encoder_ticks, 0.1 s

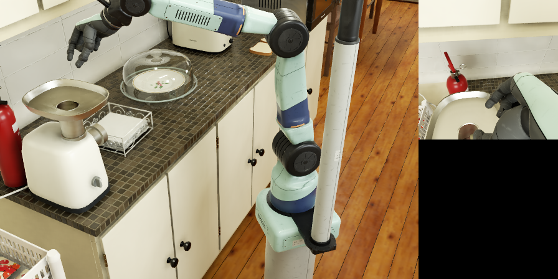R joints -90 9 -9 63 -18 63 75, 131 582 406, -21 54 -81, 93 36 0, 22, tips 15 21 124, 15 73 125, 6 43 74, -10 41 65, -22 40 59. Camera -1044 551 894, 81 -21 -55, -27 -96 -3
1027,2153,1950,2759,1842,2761,2896,22,15,21,124,15,73,125,6,43,74,-10,41,65,-22,40,59

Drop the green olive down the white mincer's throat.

1031,2148,1951,2752,1847,2769,2889,22,15,21,124,15,73,125,6,43,74,-10,41,65,-21,39,59
